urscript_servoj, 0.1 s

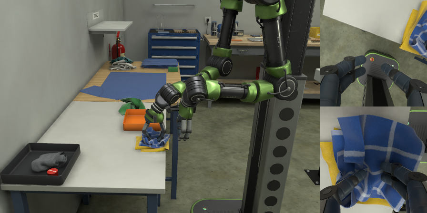R joints -40 3 80 -27 -52 -136, 452 37 25, -1 0 -100, -99 -11 1, 24, tips 0 -21 145, 12 20 147, -12 20 147. L joints 14 -25 123 42 -91 90, 339 207 132, 12 0 -99, 24 -97 3, 26, tips 0 22 146, 12 -22 147, -12 -21 147. Torso joints 760. Base. Camera 421 1295 686, 0 -93 -37, -100 -1 1
servoj([-0.6953, 0.0506, 1.3964, -0.4690, -0.9002, -2.3665]) # right
rq_move(206) # right
set_thumb([0.000, -0.021, 0.145]) # right
set_index([0.012, 0.020, 0.147]) # right
set_middle([-0.012, 0.020, 0.147]) # right
servoj([0.2501, -0.4415, 2.1390, 0.7272, -1.5802, 1.5687]) # left
rq_move(202) # left
set_thumb([0.000, 0.022, 0.146]) # left
set_index([0.012, -0.022, 0.147]) # left
set_middle([-0.012, -0.021, 0.147]) # left
set_torso([0.760])
set_base([0.000, 0.000, 0.0000])

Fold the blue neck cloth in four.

servoj([-0.7028, 0.0392, 1.4103, -0.4763, -0.9063, -2.3535]) # right
rq_move(203) # right
set_thumb([0.000, -0.020, 0.145]) # right
set_index([0.012, 0.023, 0.148]) # right
set_middle([-0.012, 0.022, 0.147]) # right
servoj([0.2567, -0.4557, 2.1523, 0.7293, -1.5803, 1.5603]) # left
set_thumb([0.000, 0.022, 0.145]) # left
set_index([0.012, -0.021, 0.147]) # left
set_base([-0.022, 0.001, -0.0001])
